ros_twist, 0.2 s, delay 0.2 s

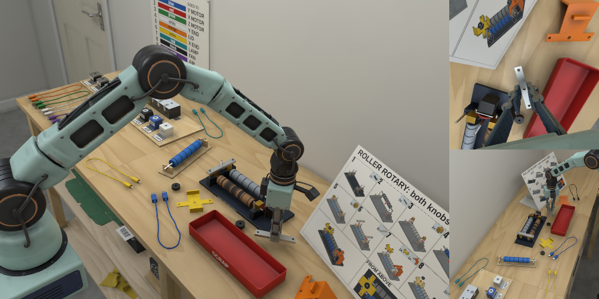R 586 -186 55, 0 0 -100, -81 -58 0, 17. Base. Camera -72 -739 888, 54 63 -56, 77 -64 2

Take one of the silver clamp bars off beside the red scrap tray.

twist: {linear: {x: 0.001, y: 0.001, z: -0.013}, angular: {x: 0.01, y: 0.00, z: -0.04}}
gripper: {position: 0.000}
cmd_vel: {linear: {x: 0.000, y: 0.000}, angular: {z: 0.00}}
